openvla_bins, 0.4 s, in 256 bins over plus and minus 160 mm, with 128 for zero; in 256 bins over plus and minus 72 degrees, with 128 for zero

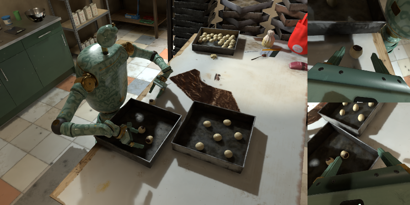R -87 210 1324, 73 34 59, 30 61 -73, 110. L 3 -66 1800, -50 86 13, -65 -47 60, 79. Base. Camera 1211, -6 -75 -66

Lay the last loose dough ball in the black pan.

128 128 128 128 128 128 255 127 133 131 128 128 128 183 128 128 128
